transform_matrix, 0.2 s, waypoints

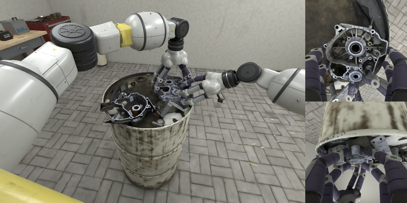R 828 36 945, 18 78 -60, -98 22 0, 47, tips 30 -35 235, 29 38 235, -29 32 234, -29 -32 234. L 903 118 937, 0 0 -100, 56 -83 0, 202, tips 30 117 235, 29 -117 235, -29 -117 235, -29 116 235. Camera 152 24 1435, 73 22 -65, 28 -96 0
right matrix: -0.134 -0.975 0.176 0.828 -0.586 0.222 0.779 0.036 -0.799 0.001 -0.601 0.945; gripper: 0.047; thumb: 0.030 -0.035 0.235; index: 0.029 0.038 0.235; middle: -0.029 0.032 0.234; ring: -0.029 -0.032 0.234
left matrix: 0.828 0.561 -0.001 0.903 0.561 -0.828 -0.003 0.118 -0.002 0.002 -1.000 0.937; gripper: 0.202; thumb: 0.030 0.117 0.235; index: 0.029 -0.117 0.235; middle: -0.029 -0.117 0.235; ring: -0.029 0.116 0.235

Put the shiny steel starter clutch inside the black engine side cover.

right gripper: 0.045; index: 0.029 0.036 0.235; middle: -0.029 0.035 0.235; ring: -0.029 -0.034 0.234
left matrix: 0.828 0.561 0.000 0.903 0.561 -0.828 -0.002 0.119 -0.002 0.002 -1.000 0.937; index: 0.029 -0.117 0.234
